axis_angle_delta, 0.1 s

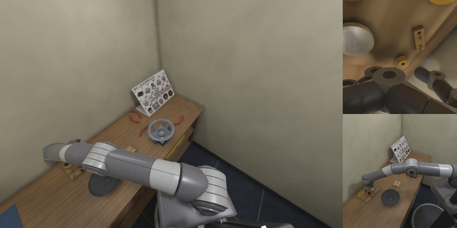R 521 694 45, 52 6 -85, 38 88 29, 21, tips 0 -12 167, 30 -52 58, 0 33 178, -30 -53 56. Base. Camera 16 141 865, 64 -13 -75, -20 -98 0

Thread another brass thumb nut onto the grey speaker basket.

position: 0.1 0.0 -0.5; gripper: 2.1; thumb: 0.0 -0.1 -0.1; index: 0.0 0.2 -0.4; middle: 0.0 0.0 0.0; ring: 0.0 0.3 -0.4
base: 0.0 0.0 0.0
